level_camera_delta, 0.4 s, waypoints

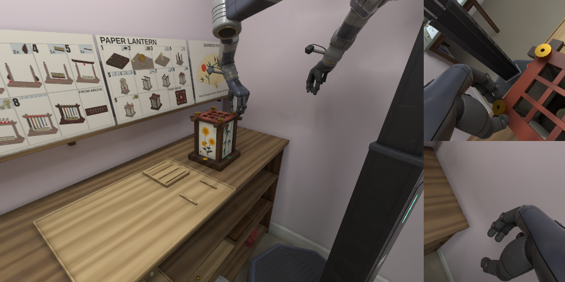R 457 170 947, 0 100 0, 3 0 100, 34, tips 15 23 125, 24 71 126, 6 71 125, -10 40 67, -21 39 60. L 114 265 911, 0 100 0, -55 0 84, 27, tips 18 -25 125, 24 -66 125, 7 -67 126, -10 -43 57, -22 -41 52. Base. Camera 498, 1 41 91, 100 -3 0

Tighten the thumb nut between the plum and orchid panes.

R500500500500500500501t500500500i500500500m500500500r500501499l500500500 L500500500500500500508t498502500i500495500m500496500r500502507l501502507 B500500500
